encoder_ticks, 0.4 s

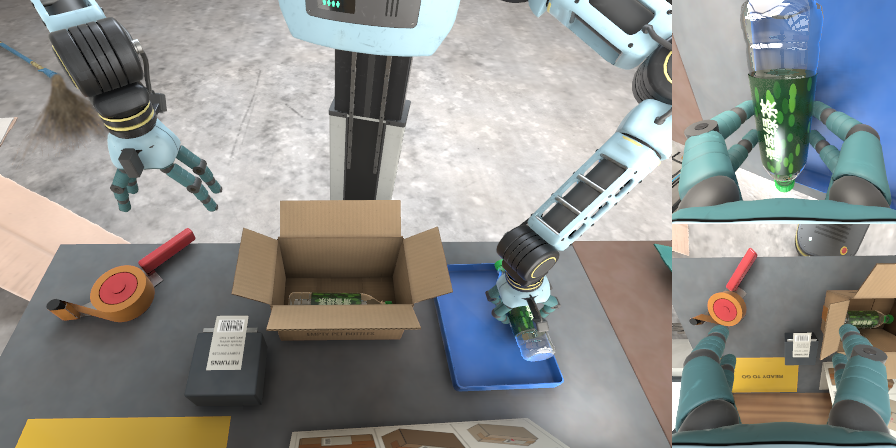R joints 99 52 -103 105 -86 82 127, 470 -215 311, 0 0 -100, -26 96 0, 112, tips 19 -66 131, 19 66 131, -19 66 131, -19 -66 131. L joints 71 58 -123 91 -117 60 -23, 369 414 44, -10 32 -94, 28 -90 -34, 53, tips 19 34 131, 19 -35 131, -19 -35 131, -19 35 131. Torso joints 840. Base. Camera 781 127 739, -59 -15 -79, -25 97 1
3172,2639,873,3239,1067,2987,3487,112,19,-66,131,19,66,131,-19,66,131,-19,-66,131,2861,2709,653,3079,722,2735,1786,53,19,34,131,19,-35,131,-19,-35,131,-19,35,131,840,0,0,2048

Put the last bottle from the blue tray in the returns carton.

3172,2639,873,3239,1067,2987,3487,112,19,-66,131,19,66,131,-19,66,131,-19,-66,131,2971,2781,700,3232,761,2892,1828,38,19,29,130,19,-28,130,-19,-27,130,-19,27,130,840,0,0,2048
